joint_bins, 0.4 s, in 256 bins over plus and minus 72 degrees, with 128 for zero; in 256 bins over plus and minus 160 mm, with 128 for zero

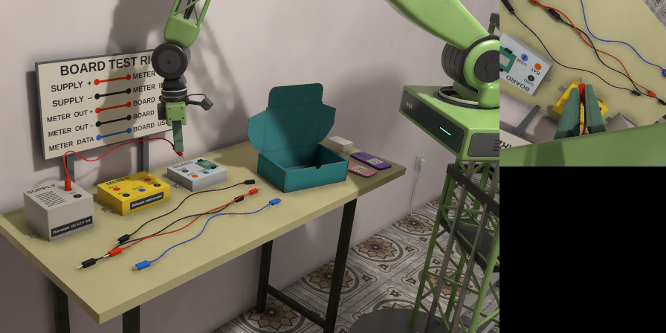R joints 4 53 108 6 25 -9, 804 -42 957, -10 5 -99, 2 100 5, 10. Torso joints 857. Base. Camera 879 1272 1502, -18 -90 -40, -98 16 8

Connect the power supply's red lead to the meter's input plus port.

125 127 133 146 100 128 0 128 128 128 128
